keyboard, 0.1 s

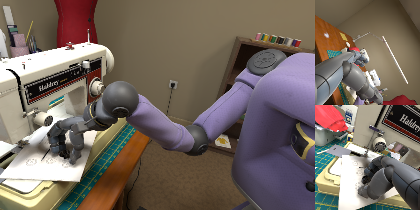R -170 335 330, -18 96 -21, -84 -3 55, 38, tips 17 14 106, 26 67 106, 7 67 106. L 162 -40 55, -51 -17 85, 86 -22 47, 83, tips 17 11 104, 26 -92 107, 7 -92 107. Camera 447, 7 47 88, 99 -14 0

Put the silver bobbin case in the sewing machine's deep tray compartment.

R> x9 thumb 0 7 0 index 0 -6 0 middle 0 -6 0
